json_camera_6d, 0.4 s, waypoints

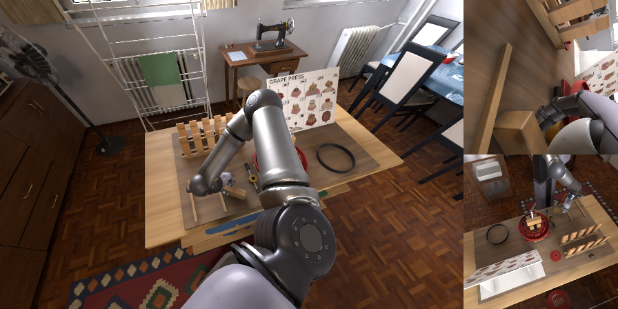R -12 141 685, 35 67 66, 35 -75 56, 38, tips 12 14 104, 20 65 106, 6 64 105, -8 34 55. Base. Head -46 53. Camera 684, 0 -60 -80
{"arm": {"position": [-0.012, 0.141, 0.685], "rotation": [-0.868, -0.036, 0.495, 0.353, -0.746, 0.565], "gripper": 0.038, "thumb": [0.012, 0.014, 0.104], "index": [0.020, 0.065, 0.106], "middle": [0.006, 0.064, 0.105], "ring": [-0.008, 0.034, 0.055]}, "base": [0.000, 0.000, 0.000], "head": [-0.798, 0.925]}

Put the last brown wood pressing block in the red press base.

{"arm": {"position": [-0.012, 0.144, 0.689], "rotation": [-0.869, -0.041, 0.493, 0.356, -0.744, 0.566], "gripper": 0.032, "thumb": [0.012, 0.019, 0.104], "index": [0.020, 0.059, 0.106], "middle": [0.006, 0.059, 0.105], "ring": [-0.008, 0.034, 0.055]}, "base": [0.000, 0.000, 0.000], "head": [-0.798, 0.925]}
